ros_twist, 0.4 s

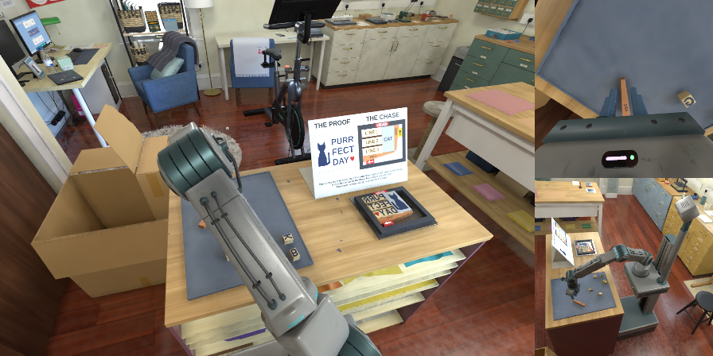R 650 132 72, -1 0 -100, -65 -76 1, 24. Base. Camera 4 126 719, 72 -21 -67, -29 -96 0

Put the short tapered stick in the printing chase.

twist: {linear: {x: 0.015, y: -0.011, z: -0.036}, angular: {x: -0.01, y: 0.01, z: 0.00}}
gripper: {position: 0.024}
cmd_vel: {linear: {x: 0.000, y: 0.000}, angular: {z: 0.000}}
